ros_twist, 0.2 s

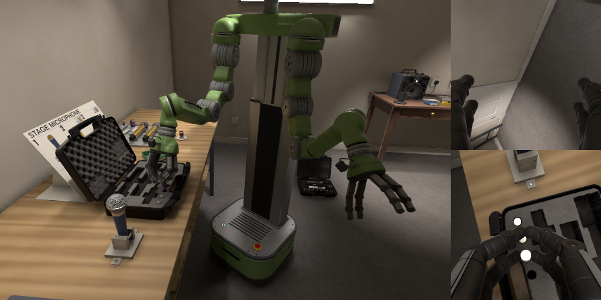R 646 5 117, 40 15 -91, 37 -93 1, 0, tips 18 -7 146, 18 6 146, -18 13 147, -18 -13 147. L 408 613 173, 45 56 -70, -28 -65 -70, 126, tips 18 74 147, 18 -74 147, -18 -74 147, -18 74 147. Base. Camera 1061 648 590, -69 -58 -44, -66 75 3

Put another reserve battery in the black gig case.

right_twist: {linear: {x: 0.001, y: 0.001, z: -0.010}, angular: {x: 0.00, y: 0.00, z: 0.00}}
right_gripper: {position: 0.000}
right_thumb: {thumb_x: 0.000, thumb_y: 0.000, thumb_z: 0.000}
right_index: {index_x: 0.000, index_y: 0.000, index_z: 0.000}
right_middle: {middle_x: 0.000, middle_y: 0.000, middle_z: 0.000}
right_ring: {ring_x: 0.000, ring_y: 0.000, ring_z: 0.000}
left_twist: {linear: {x: 0.000, y: 0.000, z: 0.000}, angular: {x: 0.00, y: 0.00, z: 0.00}}
left_gripper: {position: 0.126}
left_thumb: {thumb_x: 0.000, thumb_y: 0.000, thumb_z: 0.000}
left_index: {index_x: 0.000, index_y: 0.000, index_z: 0.000}
left_middle: {middle_x: 0.000, middle_y: 0.000, middle_z: 0.000}
left_ring: {ring_x: 0.000, ring_y: 0.000, ring_z: 0.000}
cmd_vel: {linear: {x: 0.000, y: 0.000}, angular: {z: 0.00}}
